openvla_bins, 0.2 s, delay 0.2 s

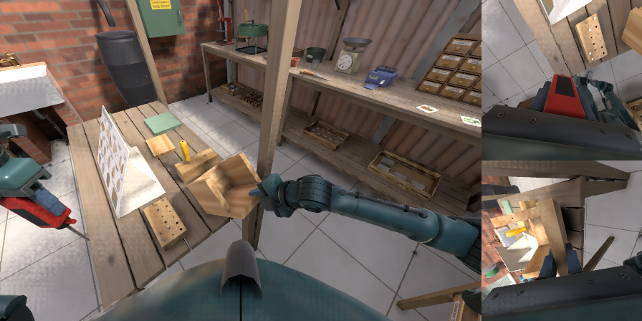R 45 111 538, -53 19 82, 54 83 15, 18. L -397 97 350, 1 73 69, 100 -1 0, 42. Base. Head 0 44. Camera 634, 0 -72 -70

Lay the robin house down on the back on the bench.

130 152 147 152 108 147 0 128 128 128 128 128 128 74 128 128 128 128 128
